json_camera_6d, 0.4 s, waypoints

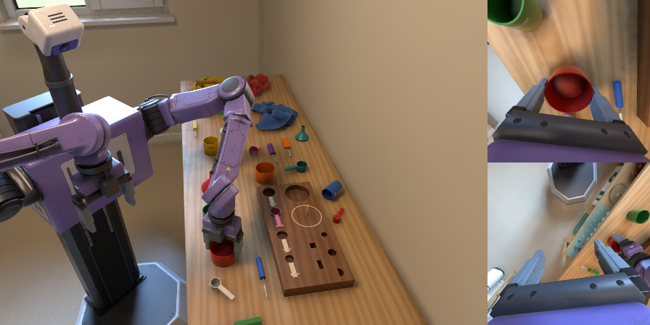R -299 111 792, 0 79 61, 63 -48 61, 94. L -57 243 1002, 0 79 62, 93 22 -28, 79. Base. Camera 844, 0 -79 -61
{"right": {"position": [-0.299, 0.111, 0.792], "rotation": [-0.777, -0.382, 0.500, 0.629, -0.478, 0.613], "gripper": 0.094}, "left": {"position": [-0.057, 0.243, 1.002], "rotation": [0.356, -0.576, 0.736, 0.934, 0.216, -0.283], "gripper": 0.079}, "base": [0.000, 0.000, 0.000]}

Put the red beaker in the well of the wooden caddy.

{"right": {"position": [-0.299, 0.111, 0.792], "rotation": [-0.777, -0.382, 0.500, 0.629, -0.478, 0.613], "gripper": 0.094}, "left": {"position": [-0.013, 0.177, 1.005], "rotation": [0.264, -0.593, 0.761, 0.965, 0.158, -0.212], "gripper": 0.069}, "base": [0.000, 0.000, 0.000]}
